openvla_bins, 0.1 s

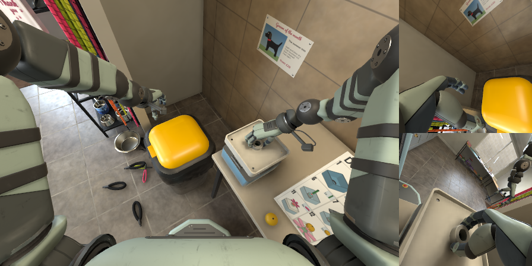R 207 39 615, 0 51 86, -100 -5 3, 33, tips 13 15 105, 20 61 105, 5 61 105, -8 37 47. L -151 -88 647, 0 53 85, -20 83 -52, 64, tips 13 -1 105, 20 -78 105, 5 -77 105, -8 -34 56. Base. Head 0 57. Camera 700, 0 -54 -84

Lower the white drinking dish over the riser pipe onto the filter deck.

129 128 128 128 128 128 58 128 127 129 128 128 128 128 128 128 128 128 128 128 128 128 128 128 128 201 128 128 128 128 128 128 128 128 128 128 128 128 128 128 128 128 128
